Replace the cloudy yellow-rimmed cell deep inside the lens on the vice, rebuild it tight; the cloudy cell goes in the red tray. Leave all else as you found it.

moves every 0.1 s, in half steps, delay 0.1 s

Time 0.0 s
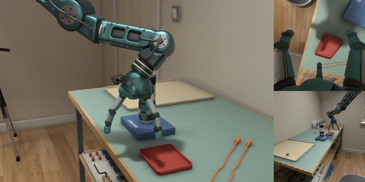C517 R497587453500600500597500523148t500416653i573542653m427542653e454511476

hold
R499502493501496498500
R495504485500492494500
R482508475501486487500
R466514468501478483500
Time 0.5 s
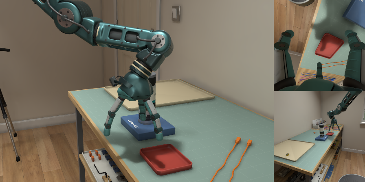C517 R497588451504600500596497527148t500416653i573542653m427542653e452513476

R443518476499472482500
R423518487498470484500
R408516503498470488500
R402512511498472490500
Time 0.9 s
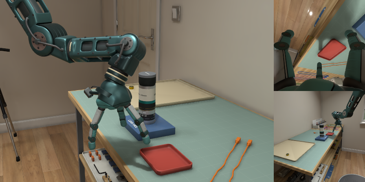C517 R483592446515599502587485546148t500416653i573542653m427542653e432529478

R402506518499472493500
R402498522497474497500
R404490523494476498500
R404482523494476498500
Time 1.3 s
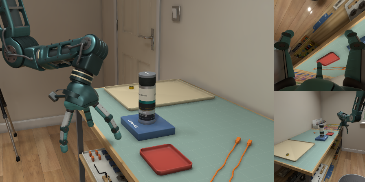C517 R462592451519598504575483563148t500416653i573542653m427542653e408540487

R407474515492476499500
R412466509488478502500
R430464501488482504500
R452470495492488503500
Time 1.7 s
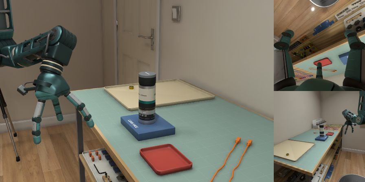C517 R442586454518598500563488576148t500416653i573542653m427542653e388542497

R475480492495494502500
hold
hold
hold
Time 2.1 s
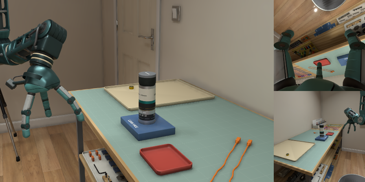C517 R437582452517598498560491579148t500416653i573542653m427542653e383541500

hold
B500500505
B500500518
B500500536
R501500503 B500500551
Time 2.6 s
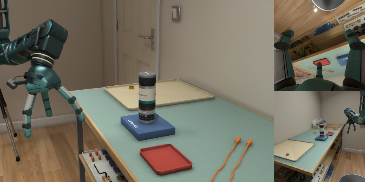C517 R438583454517598498559491580148t500416653i573542653m427542653e383541500

B500500561
B500500567
B500500566
B500500560
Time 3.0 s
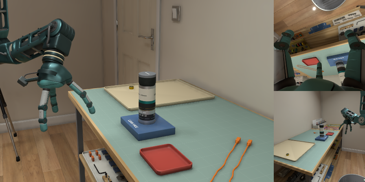C517 R444583466517598501544491589148t500416653i573542653m427542653e381541502

B500500549
B500500535
B500500517
B504500511
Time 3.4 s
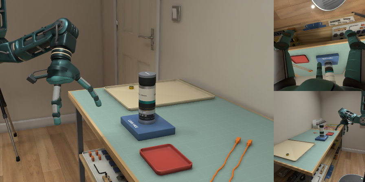C517 R447583477517598504530491595148t500416653i573542653m427542653e379541504

R500500497 B514500521
B524501540
R506502506 B530501551
B530501550
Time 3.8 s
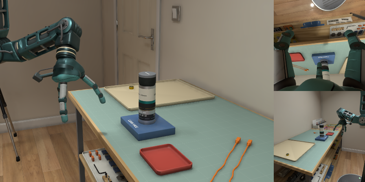C517 R451582485517598506523491597148t500416653i573542653m427542653e383541507

B524501540
B513500523
hold
R493496490
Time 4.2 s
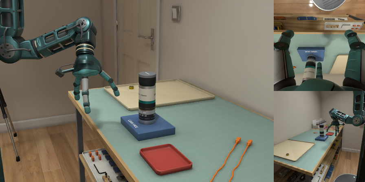C517 R461583502515599506512492599148t500416653i573542653m427542653e389541515

hold
hold
hold
hold
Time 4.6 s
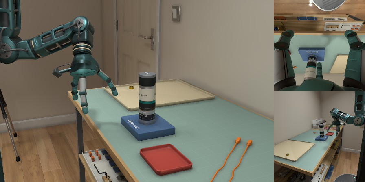C517 R459582500516598507512491599148t500416653i573542653m427542653e389541514

hold
hold
R498500497
hold
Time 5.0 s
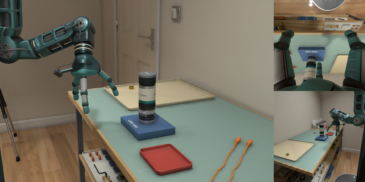C517 R460582501516598507512491599148t500416653i573542653m427542653e389541514

R511514502
R524530502
R537552499500498500500
R548568497
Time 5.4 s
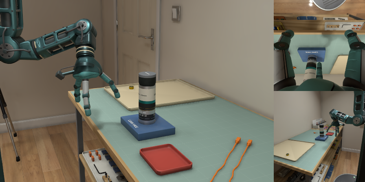C517 R462586501516598507512491599148t500416653i573542653m427542653e390542514

R553568497500498500500
R553558497
R548538497
R540516497
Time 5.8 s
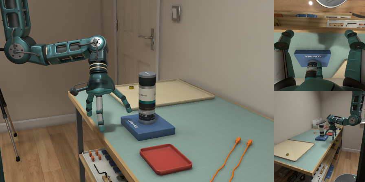C517 R473599500515599507511491599148t500416653i573542653m427542653e400542514

R533502497
R530496497
R528494494
R524496489m492505497
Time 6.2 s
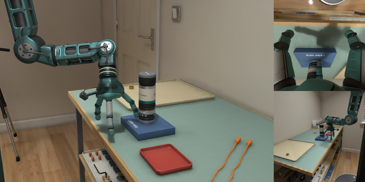C517 R480601500515599507510491599147t500416653i573542653m434538655e407541514

R522498486499502498500m488507496
R518498484m484509494
R518498481m481511492
R518498481m479512491
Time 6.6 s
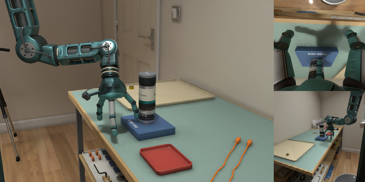C517 R481601498515599508508491599143t500416653i573542653m439535657e409541514

R521498482m477513490
R521498482m476514489
R512498476m474515487
R500496470m474515486
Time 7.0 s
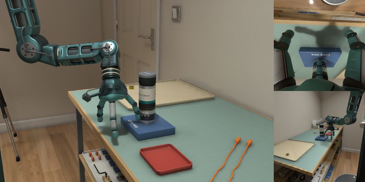C517 R482601494515599507509491599145t500416653i573542653m436537656e410541513

R493480468502498496500m475514486
R489456468504490495500m481511488
R491426474505480494500m491505494
R500404480507474492500m498501499
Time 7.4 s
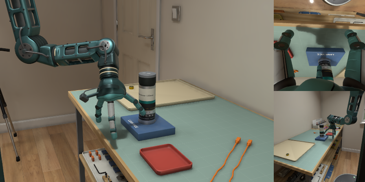C517 R481597487517598509506490599148t500416652i573542653m414549645e408541512

R506394485507470490500m509495506
R509392486509470488500m514492508
R513396490509472488500m513493507
R518402497507472490500
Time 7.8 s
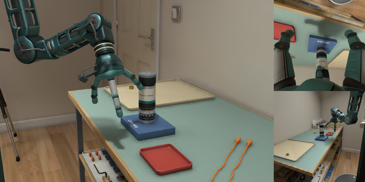C517 R482575484521596518485485598148t500416652i573542653m419547648e409541511

R524438512504480492500
R533488527m502499501
R526524528
R512532513
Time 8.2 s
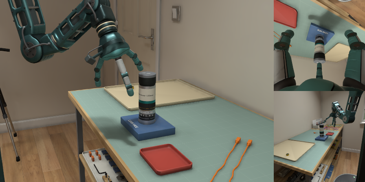C517 R487562486524594524470483594148t500416653i573542653m426543652e415540508

R502524503
hold
hold
Rm503498502
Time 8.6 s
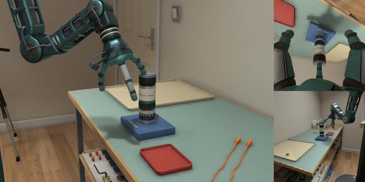C517 R489566488525594525470483594148t500416653i573542653m425544651e414540509

R501506502m504498502
R506508498m505497502
R516512491m505497503
R531514494m506497503
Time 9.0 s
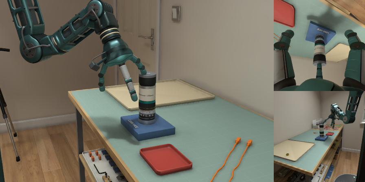C517 R489567488525593525470482594148t500416653i573542653m424544651e414540509

R544512505498500504500
R541510521m508495504
R529510535m509495504
R508508544m510494504
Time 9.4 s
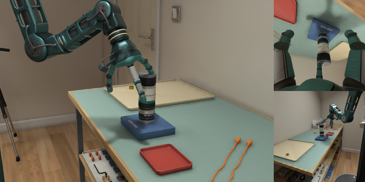C517 R496567489525593527469482593148t500416653i573542653m423545651e419539508

R487508545m511494505
R468510534m511494505
R455510517
R455508497m513493505
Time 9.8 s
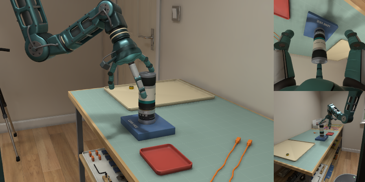C517 R495567496526593526470482594148t500416652i573542653m423544651e417539510

R459508476m514492505
R477508460m515491506
R497508452m516491506
R519508458m517490506
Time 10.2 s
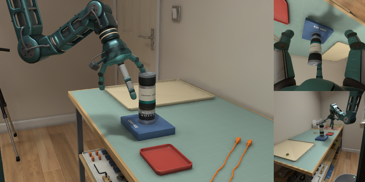C517 R488567493526593526469482594148t500416652i573542653m423545650e412541510

R537508472
R544510492m517490506
R542510513m517490506
R529510531
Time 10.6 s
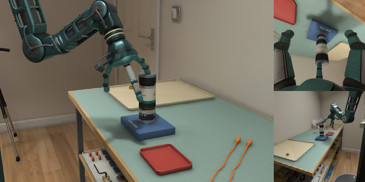C517 R494567488526593527469482593148t500416652i573542653m426543651e418539508

R513512543
R493514543
R472516539m512493505
R457516523m512493505
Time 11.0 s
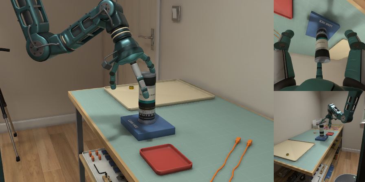C517 R497566494527592527470482594148t500416653i573542653m429541653e419539509

R450514503m512493505
R456512481
R471512465m515491506
R495510456m517490506
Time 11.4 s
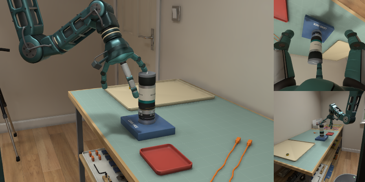C517 R489567495527593527470482594148t500416653i573542653m424544652e412540511

R515510456
R531510469m519489506
R542510486
R540512503m518490506
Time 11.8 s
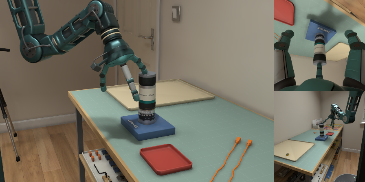C517 R491566488526593527469482593148t500416652i573542653m425543652e415540508

R531512514
R519514516
hold
hold
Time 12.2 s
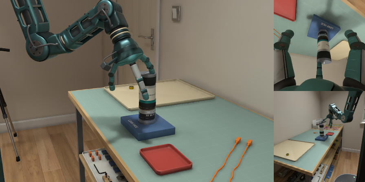C517 R497566490527592527468482593148t500416652i573542653m429541653e420538507

R504516512m513492504
R504516522
R495516534m512493504
R480516540m511494504
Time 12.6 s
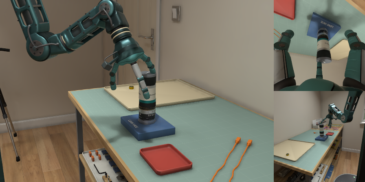C517 R498566492527592527469482593148t500416652i573542653m430540654e420538508

R464516532m510494504
R453516518m510494504
R452514496
R460512477
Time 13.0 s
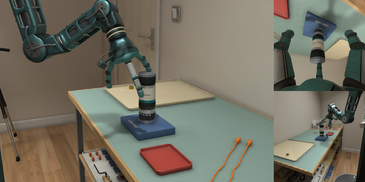C517 R493566497527593527470482594148t500416653i573542653m426542652e415540511

R477512463
R495510456m515491505
R515510461m516491505
R531510469m517490506
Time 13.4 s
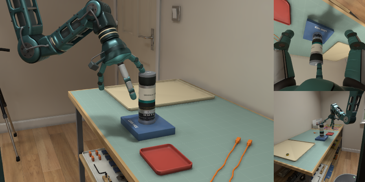C517 R488566491526593527469482593148t500416652i573542653m424544651e412540510

R539510485m517490505
R542512506
R534512525m516491505
R521514537
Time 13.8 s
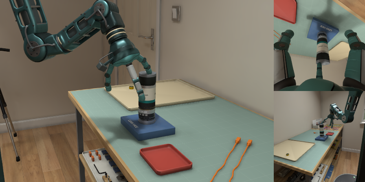C517 R495566488526593527468482593148t500416652i573542653m428542652e419539507

R500514543
R483514543m512493505
R471514532m511493505
R467514520
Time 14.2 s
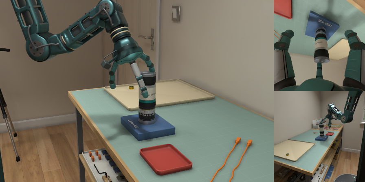C517 R497566495527593527470482594148t500416652i573542653m429541652e419539510

R476514511m512493505
R489514506
hold
hold
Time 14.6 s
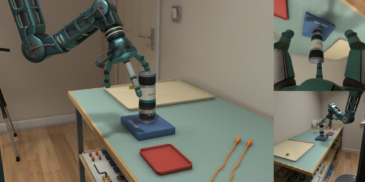C517 R493566497527593526471482594148t500416653i573542653m426542652e415540511

R499492506493498508500t500503500i498499500m510494503
R504474509491498512500t500509500i493496500m510494501
R524466519483500518500t500512500i490494500m509495499
R545464529477502522500t500510500i490495500m506496498
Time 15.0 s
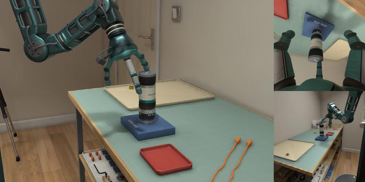C517 R493563498524594525471483594142t500420653i570540653m434538654e418539511

R555468536475502527500t500507500i491495500m507496499
R555478536475506527500t500505500i491495500m509495500
R543512530478514521500t500505500i491495500m510494500
R530546523485522514500t500507500i491495500m510494500
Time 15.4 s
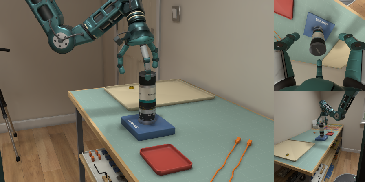C517 R503557504507600507475494597117t500432653i557533653m443533653e438532516

R514570509493526508500t500508500i490494500m510494500
R504578502497526502500t500508500i490494500m510494500
R499570498500522500500t500508500i490494500m509495500
R500552500502516499500t500508500i496498500m504498500
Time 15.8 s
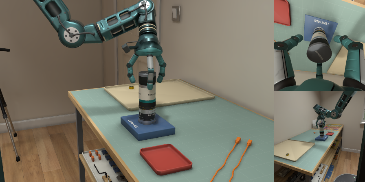C517 R507570507499600500493500600092t500441653i545526653m456525653e442529519

R500528500t500508500i496498500m503498500
Rt500509500
Rt500503500i493496499m507496499
Rt500512497i481489495m518490495
